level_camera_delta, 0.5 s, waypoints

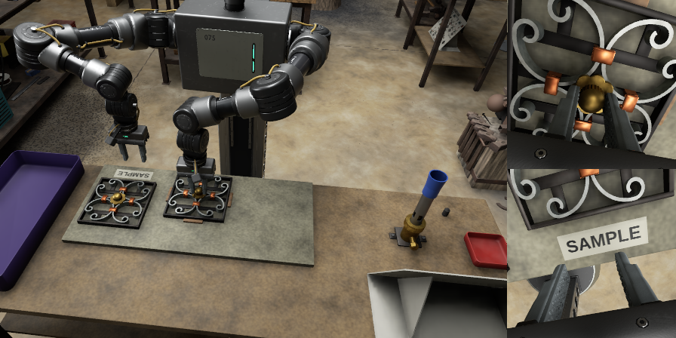R -377 841 946, -1 100 0, -100 0 10, 51. L -156 880 839, 0 100 0, -100 0 8, 27. Base. Camera 1798, 2 68 73, 100 -2 0

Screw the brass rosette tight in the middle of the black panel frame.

R500500500 L500500501500623500492
